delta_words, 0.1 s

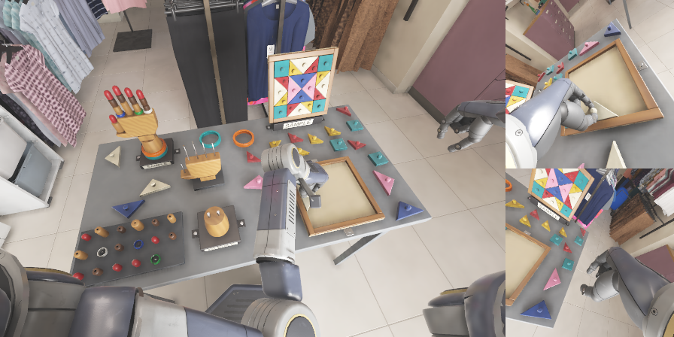R 472 396 361, 0 100 0, -14 0 99, 14, tips 15 26 125, 16 67 126, 6 44 74, -10 40 66, -21 40 59. L 168 582 320, 0 100 0, -89 0 -45, 3, tips 15 -33 124, 16 -57 126, 6 -45 63, -10 -43 56, -22 -42 51. Base. Head 2 55. Camera 618, 0 82 57, 100 0 0

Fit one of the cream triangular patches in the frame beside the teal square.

R right 0 open 1t500500500i500499500m500500500r500500500l500500500 L down 1 open 2t500502500i500498500m500501500r500501500l501500500 B500500500
